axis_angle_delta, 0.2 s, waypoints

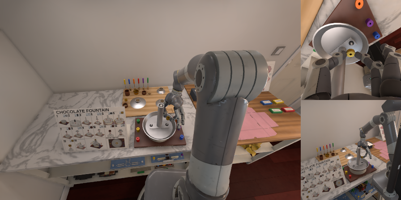R 474 58 169, -28 17 -95, -62 -79 4, 22, tips 0 -24 175, 30 95 176, 0 21 178, -30 95 176. Base. Camera 20 160 782, 70 3 -71, 4 -100 0

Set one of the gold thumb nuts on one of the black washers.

position: -0.8 0.1 -1.7; rotation: -0.13 0.97 0.20 0.6; gripper: 0.7; thumb: 0.0 1.1 -0.3; index: 0.0 -0.1 0.0; middle: 0.0 -1.8 -0.6; ring: 0.0 0.0 0.0
base: 0.0 0.0 0.0
